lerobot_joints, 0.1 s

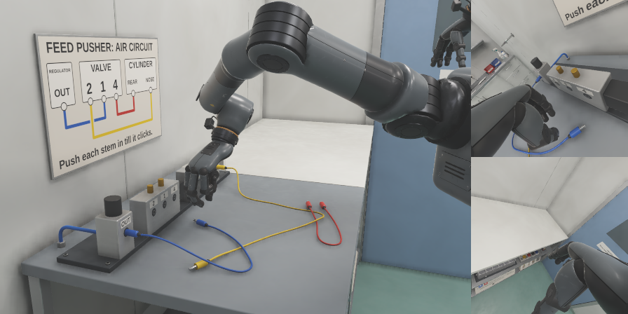R joints 81 67 -33 98 -105 102 -137, 535 -151 379, 0 0 -100, 100 0 0, 96, tips 17 -13 122, 29 106 123, 6 107 125, -18 107 121. L joints 54 124 -80 105 -97 86 -51, 293 596 83, 1 -2 -100, 66 -75 2, 20, tips 16 -29 123, 25 -66 125, 6 -65 125, -13 -40 67. Torso joints 620. Base. Camera -625 645 430, 96 -13 -26, -13 -99 0
{"right_j1.pos": 81.5, "right_j2.pos": 66.9, "right_j3.pos": -33.3, "right_j4.pos": 97.9, "right_j5.pos": -104.9, "right_j6.pos": 102.2, "right_j7.pos": -137.2, "right_grip.pos": 100, "right_thumb_x.pos": 16.8, "right_thumb_y.pos": -12.7, "right_thumb_z.pos": 121.9, "right_index_x.pos": 29.1, "right_index_y.pos": 105.9, "right_index_z.pos": 123.5, "right_middle_x.pos": 5.6, "right_middle_y.pos": 107.0, "right_middle_z.pos": 124.6, "right_ring_x.pos": -18.0, "right_ring_y.pos": 106.8, "right_ring_z.pos": 121.1, "left_j1.pos": 54.1, "left_j2.pos": 123.7, "left_j3.pos": -80.4, "left_j4.pos": 104.8, "left_j5.pos": -97.4, "left_j6.pos": 86.5, "left_j7.pos": -50.8, "left_grip.pos": 21, "left_thumb_x.pos": 16.2, "left_thumb_y.pos": -28.6, "left_thumb_z.pos": 123.1, "left_index_x.pos": 25.2, "left_index_y.pos": -65.9, "left_index_z.pos": 125.1, "left_middle_x.pos": 5.6, "left_middle_y.pos": -65.0, "left_middle_z.pos": 124.6, "left_ring_x.pos": -13.1, "left_ring_y.pos": -40.1, "left_ring_z.pos": 66.6, "t1.pos": 620.5, "forward.pos": 0.0, "left.pos": 0.0, "turn_left.pos": 0.0}

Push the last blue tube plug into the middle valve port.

{"right_j1.pos": 81.4, "right_j2.pos": 66.9, "right_j3.pos": -33.3, "right_j4.pos": 98.0, "right_j5.pos": -104.9, "right_j6.pos": 102.2, "right_j7.pos": -137.1, "right_grip.pos": 100, "right_thumb_x.pos": 16.8, "right_thumb_y.pos": -12.7, "right_thumb_z.pos": 121.9, "right_index_x.pos": 29.1, "right_index_y.pos": 105.9, "right_index_z.pos": 123.5, "right_middle_x.pos": 5.6, "right_middle_y.pos": 107.0, "right_middle_z.pos": 124.6, "right_ring_x.pos": -18.0, "right_ring_y.pos": 106.8, "right_ring_z.pos": 121.1, "left_j1.pos": 53.4, "left_j2.pos": 119.8, "left_j3.pos": -80.2, "left_j4.pos": 104.4, "left_j5.pos": -98.5, "left_j6.pos": 86.2, "left_j7.pos": -47.6, "left_grip.pos": 22, "left_thumb_x.pos": 16.3, "left_thumb_y.pos": -28.5, "left_thumb_z.pos": 123.1, "left_index_x.pos": 24.8, "left_index_y.pos": -66.2, "left_index_z.pos": 125.1, "left_middle_x.pos": 5.6, "left_middle_y.pos": -65.1, "left_middle_z.pos": 124.5, "left_ring_x.pos": -13.2, "left_ring_y.pos": -40.2, "left_ring_z.pos": 66.8, "t1.pos": 620.6, "forward.pos": -0.1, "left.pos": 0.0, "turn_left.pos": 0.0}
